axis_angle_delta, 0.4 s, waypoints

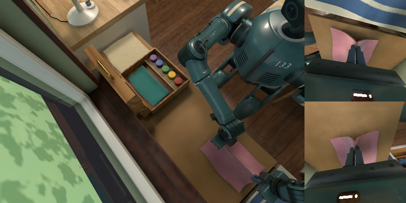R 407 132 69, 0 14 -99, -100 -1 0, 5. L 414 335 68, 0 -14 -99, 100 -1 0, 5. Base. Camera 641 31 829, -15 -33 -93, -77 63 -10

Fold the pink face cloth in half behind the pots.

right position: 0.0 -0.1 6.1; rotation: -0.83 -0.26 0.50 0.2; gripper: 0.4
left position: 0.1 0.0 6.1; rotation: 0.94 0.10 0.32 0.2; gripper: 0.4
base: 0.0 0.0 0.0
